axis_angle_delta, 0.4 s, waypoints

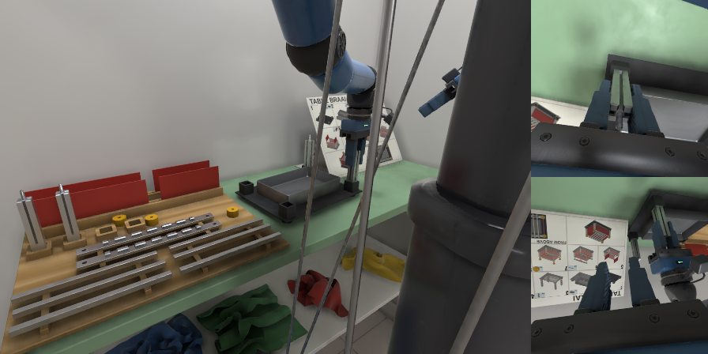R 432 -361 252, 47 53 -70, -75 66 0, 26. L 451 -167 109, 0 0 -100, -43 90 0, 26. Base. Camera -283 260 362, 91 -20 -35, -22 -98 0

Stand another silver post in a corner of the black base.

right position: 0.0 0.0 0.0
left position: 0.0 0.0 -0.6; rotation: 0.99 0.04 -0.16 0.1; gripper: 4.0
base: 0.0 0.0 0.0
